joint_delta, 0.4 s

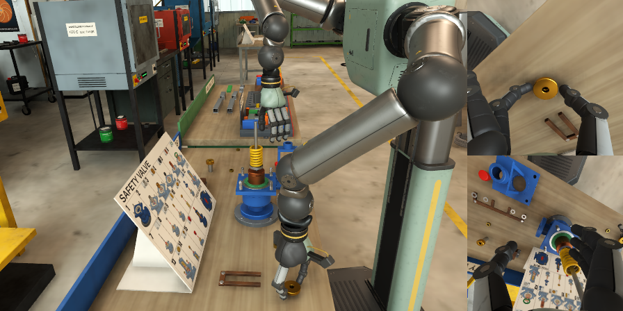R joints 113 10 -113 118 -62 11 87, 397 -7 1037, 0 0 -100, -33 94 0, 90, tips 0 -57 146, 23 50 147, 0 50 147, -23 49 147. L joints 80 64 -121 98 -50 -9 -18, 418 416 800, 0 0 -100, 76 65 0, 44, tips 0 33 145, 23 -103 129, 0 -29 146, -23 -103 129. Torso joints 826. Base. Camera 586 1058 1434, -6 -91 -40, -100 8 -4

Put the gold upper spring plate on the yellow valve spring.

R485592477639495420697478t500513500i500489500m500489500r500489500 L499500500499501500499479t500494500i500501500m500503500r500500501 B500500500
